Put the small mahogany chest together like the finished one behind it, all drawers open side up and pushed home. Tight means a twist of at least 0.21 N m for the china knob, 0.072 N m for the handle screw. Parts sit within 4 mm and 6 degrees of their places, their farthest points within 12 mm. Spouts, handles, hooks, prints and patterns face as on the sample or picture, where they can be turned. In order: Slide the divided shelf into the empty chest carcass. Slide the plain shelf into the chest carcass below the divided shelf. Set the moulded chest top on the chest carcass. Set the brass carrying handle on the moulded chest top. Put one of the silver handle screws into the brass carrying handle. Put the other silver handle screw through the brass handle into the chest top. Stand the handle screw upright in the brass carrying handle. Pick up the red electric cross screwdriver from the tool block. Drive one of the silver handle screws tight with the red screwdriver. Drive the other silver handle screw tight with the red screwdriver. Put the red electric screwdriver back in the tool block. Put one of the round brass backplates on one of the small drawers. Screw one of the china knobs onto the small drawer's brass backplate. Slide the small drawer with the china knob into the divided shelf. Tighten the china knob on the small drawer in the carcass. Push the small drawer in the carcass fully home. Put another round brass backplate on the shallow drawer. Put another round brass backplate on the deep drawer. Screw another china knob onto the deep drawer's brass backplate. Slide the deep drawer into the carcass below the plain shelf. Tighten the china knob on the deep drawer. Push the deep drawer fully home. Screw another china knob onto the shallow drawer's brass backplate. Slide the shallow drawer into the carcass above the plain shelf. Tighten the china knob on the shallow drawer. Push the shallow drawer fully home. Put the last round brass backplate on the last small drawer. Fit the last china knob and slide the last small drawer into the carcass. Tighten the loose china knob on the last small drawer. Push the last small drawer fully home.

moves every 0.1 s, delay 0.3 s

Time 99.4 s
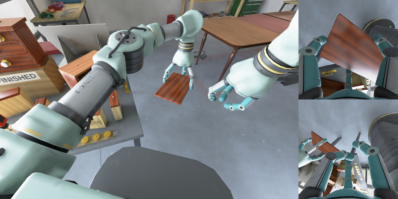C547 R555571314493595530445522419021t500508631i527505650m482510646e621542280 L537597371501600492555493417129t500576647i559468649m435464647e483541329 E513547

Lt498479503 B515490579
Rt500500501 Lt498479503i493504501 B515490576
Lt498479503 B513491570
Rt500500501 Lt498479503 B511492561
Rt500500501 Lt498479503 B509493550
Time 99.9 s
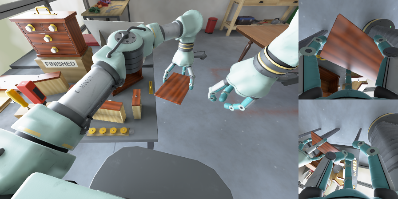C548 R555571313493595530445522419021t500508631i527505650m482510646e621542276 L537597371501600492555493417129t500576647i559468649m435464647e485541328 E513547

Rt500499501 Lt498479503 B508495537
Rt500499502 Lt498479503 B505497524
Rt500500501 Lt498479503
Rt500501498 Lt498479503
Lt498479503
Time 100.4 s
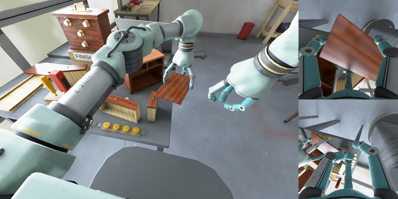C548 R555571313493595530445522419021t500507634i527505650m482510646e621542278 L538597370501600492555493417129t500576647i559468649m435464647e483541328 E513547

Lt498479503
Rt500500499 Lt498479503
Lt498479503
Lt498479503
Lt498479503
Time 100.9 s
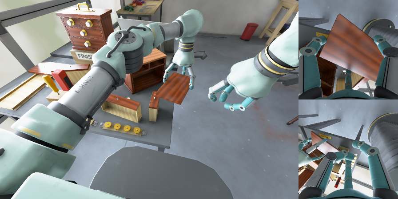C547 R555571313493595531445522419022t500509631i527505650m482510646e621542279 L538597371501600493555493417129t500576647i559468649m435464647e483541329 E513547

Lt498479503
Lt498479503
Lt498479503
Rt500500501 Lt498479503
Lt498479503
Rt500500501e501497498 Lt498479503
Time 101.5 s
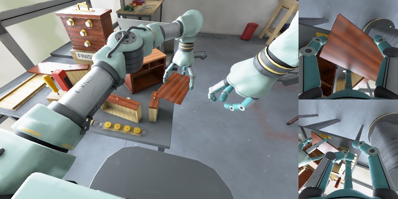C548 R555571313493595531445522419022t500508631i527505650m482510646e621542279 L538597371501600493555493417129t500576647i559468649m435464647e483541329 E513547

Rt500500501e504487492 Lt498479503
Rt500499502e507478486 Lt498479503
Re506473484 Lt498479503i493504501
Re505471483 Lt498479503
Rt500501498e503470483 Lt498479503
Rt500501497e502469482 Lt498479503
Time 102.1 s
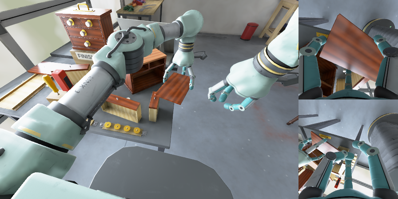C548 R555571313493595530445522419021t500507634i527505650m482510646e622535276 L538597371501600492555493417129t500576647i559468649m435464647e483541329 E513547

Re500469482 Lt498479503
Re498468482 Lt498479503
Rt500500499e496467482 Lt498479503
Re493466482 Lt498479503
Re491466483 Lt498479503
